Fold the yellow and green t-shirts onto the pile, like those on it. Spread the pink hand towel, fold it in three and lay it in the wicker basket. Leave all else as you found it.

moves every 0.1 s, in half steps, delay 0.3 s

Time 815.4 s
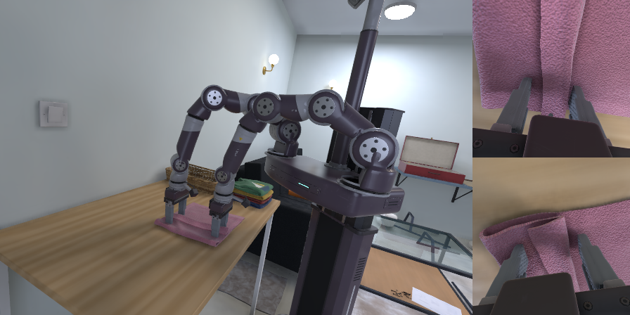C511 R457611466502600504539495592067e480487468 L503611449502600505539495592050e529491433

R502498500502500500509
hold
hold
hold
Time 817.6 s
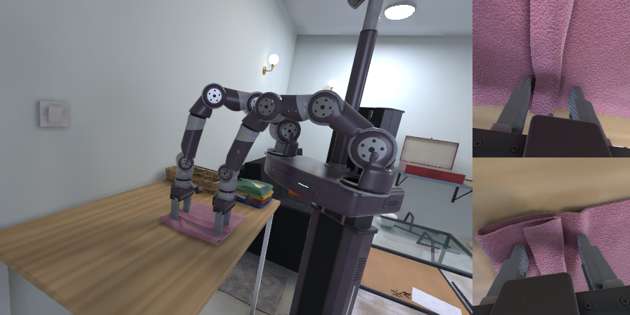C511 R461610474502600505539495592066e480486473 L505610456502600505539495592050e532490437

hold
hold
hold
hold
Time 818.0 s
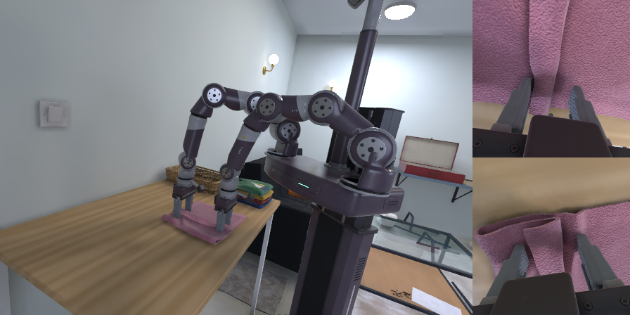C511 R462610476502600505539495592066e480485474 L506610457502600505539495592050e532490438

R502498500
R502498502
hold
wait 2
R502484498 L502486498
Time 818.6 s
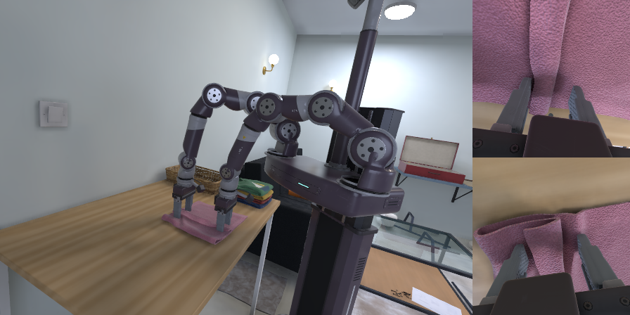C511 R462610476502600505539495592066e480485475 L506610457502600505539494592050e532490438

R500468496 L500470494
R497452488 L497454484
R491446479 L496448474
R493462483 L495464480
L499486490
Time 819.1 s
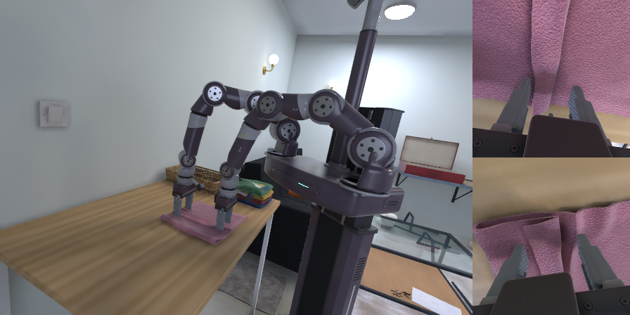C511 R461606476502600505539495592066e481481474 L505606457502600505539494592050e533485436

R502498500
hold
hold
R486490471504500498495 L491490457502500498495
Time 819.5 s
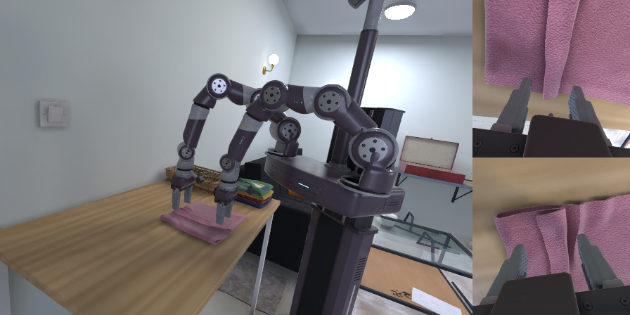C511 R460600473502600505539495592066e483477473 L505600453502600505539494592050e533481434

R468484444506500496500 L478484416506500498500
R461496431508500497495 L473498400510500497495
R470514440508500497500 L476516414508500497500
R484516465506500498495 L487514451504500498494
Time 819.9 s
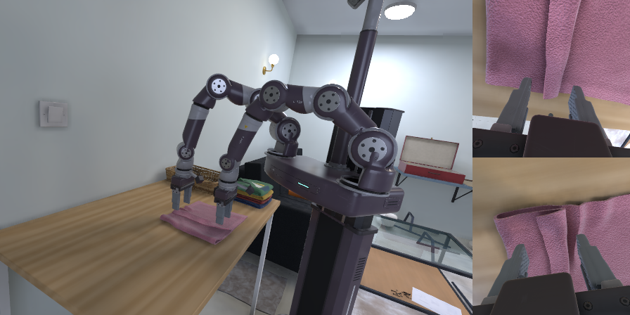C511 R458599470503600506539493592061e483478468 L503599448503600506539493592045e531480428

L497504484
R502498500498500502495
hold
R502498498500500500495
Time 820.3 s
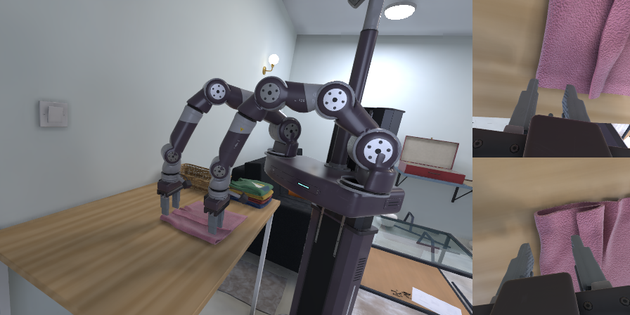C511 R452601460505599512539487591051e482483462 L499601434505599512539487591034e527481419

R502498498
R502498500500500500495
hold
hold
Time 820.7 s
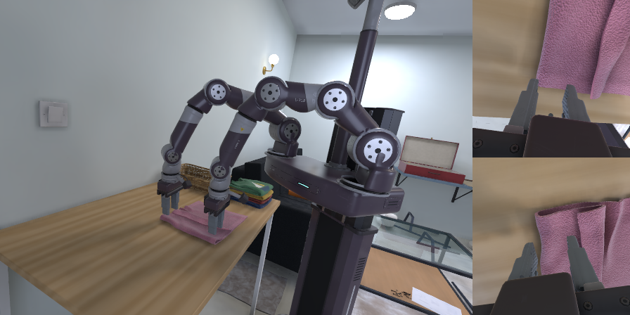C511 R452601460505599511539488591041e482483462 L499601434505599511539488591034e527482419

R492518501 L494520498
R482540503 L486540495
R486548503 L486546497
R496540502 L494540500
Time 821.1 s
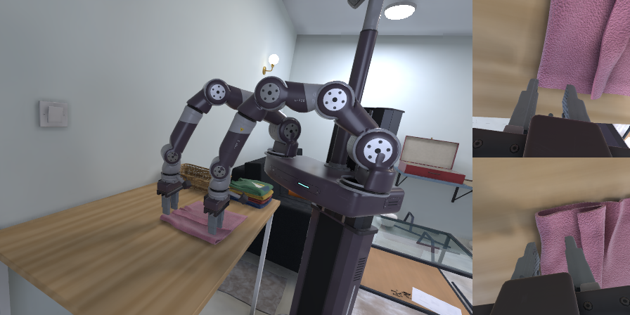C511 R452601460505599511539488591036e482484462 L499601434504599511539488591034e527483419

R502528500 L502530500
R504518498 L506520498
R504508498
hold
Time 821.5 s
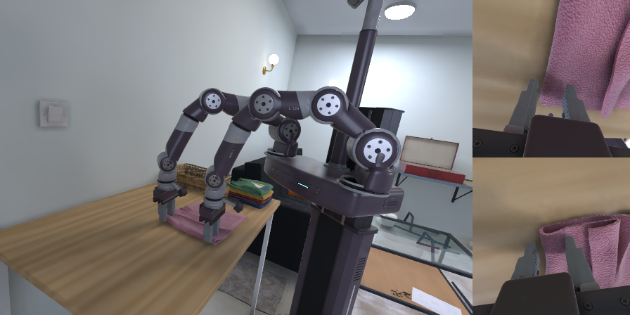C511 R449611461506599511539488591036e479493463 L496611434505599511539488591034e524491419

L502502498
hold
R504502500500500500495 L502500498500500500495
hold
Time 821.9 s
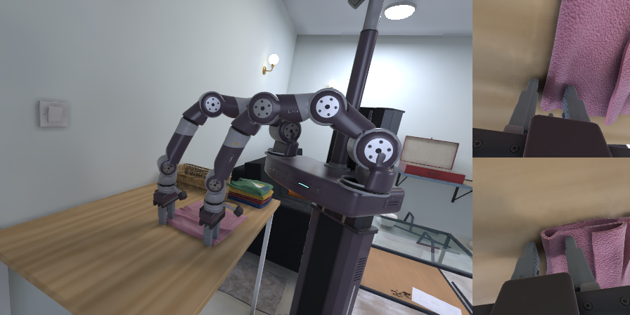C511 R449612461505599511539488591036e479494462 L497612434504599511539488591034e524492419

R502502498500500500495 L502502498500500500495
hold
R502504498498500500495 L502502498500500500495
hold
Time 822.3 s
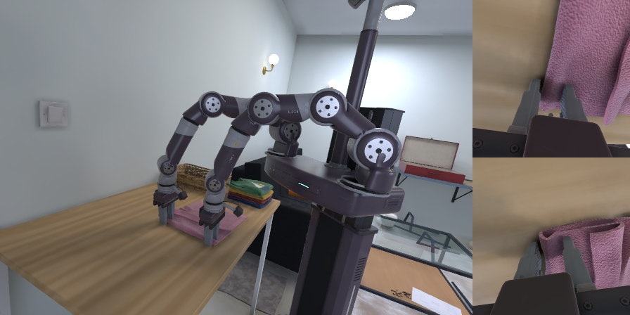C511 R449612461505599512539487591026e479494462 L497612434505599512539488591024e524492419

R502504498500500500495 L504502500498500500495
hold
R504504500498500500495 L504502500500500500495
R504504500498500502500
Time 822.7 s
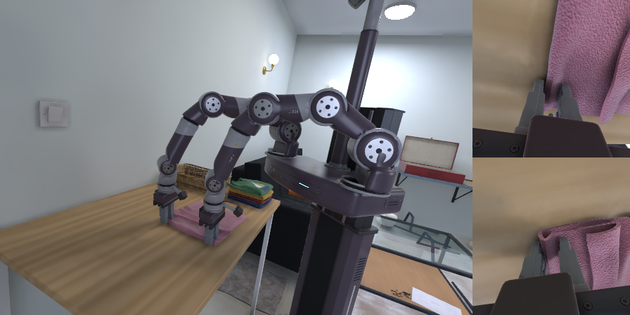C511 R449612461505599511539488591018e479494462 L497612433505599512539487591016e524492419

R504504500500500500495 L504504500500500500496
R504504500500500500500
R506506500500500500496 L504504500500500500497
hold
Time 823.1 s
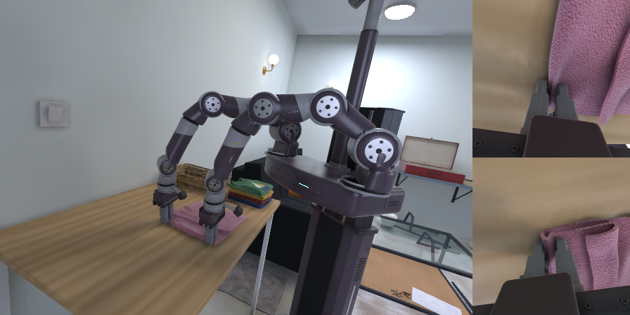C511 R449612461504599511539488591013e479494462 L496612433504599512539488591010e524492419

R506506502500500498497
hold
L506506500500500498497
L506506500500500498504
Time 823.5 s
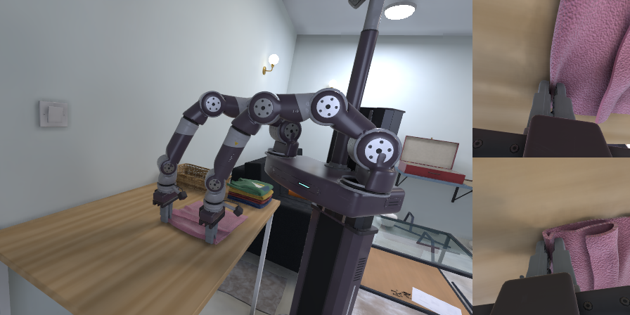C511 R449612460504599512539488591009e479493462 L496612433504599512539488591008e524492419

R508508503500500500497 L506508498498500500504
R508508501500500500504
R508508501500500498504
hold
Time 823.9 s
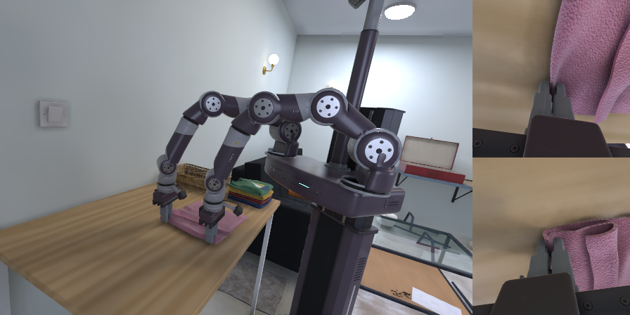C511 R449611460504599511539488591007e479493462 L496612433505599512539487591007e524492419

hold
R503490492 L502490494
R497474484 L501472488
R492466475 L497466482502500498500
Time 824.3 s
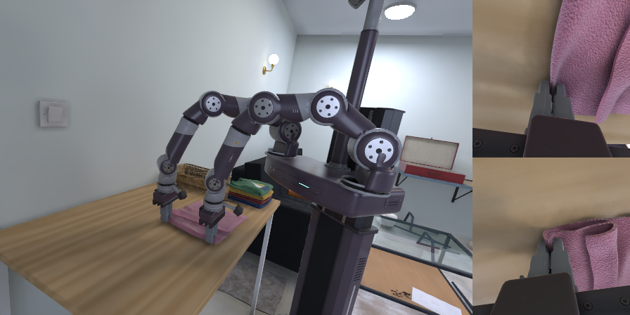C511 R449611460504599512539488591007e479493462 L496612433504599511539488591007e524492419

R490464471500500500504 L495466482502500498504
R490466471502500500500 L495466482
R490466471502500498500 L495468482502500500500
R490466471 L495466482
